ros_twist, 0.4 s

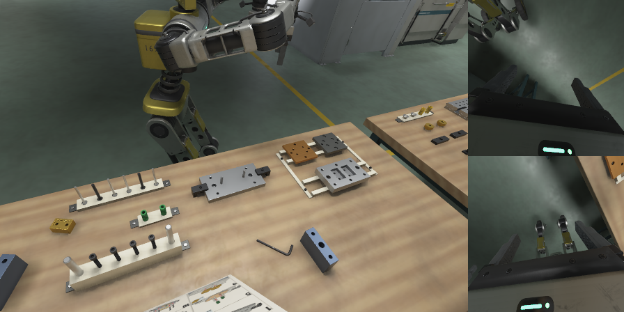R 405 -9 253, 0 0 -100, 0 -100 0, 110. L 320 341 196, 0 0 -100, 50 87 0, 110. Base. Camera 258 -971 627, 1 71 -70, 100 6 8

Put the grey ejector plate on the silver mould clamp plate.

right_twist: {linear: {x: -0.001, y: -0.003, z: 0.000}, angular: {x: 0.00, y: 0.00, z: 0.00}}
right_gripper: {position: 0.110}
left_twist: {linear: {x: 0.002, y: -0.002, z: 0.001}, angular: {x: 0.00, y: 0.00, z: 0.00}}
left_gripper: {position: 0.110}
cmd_vel: {linear: {x: 0.023, y: 0.001}, angular: {z: -0.005}}
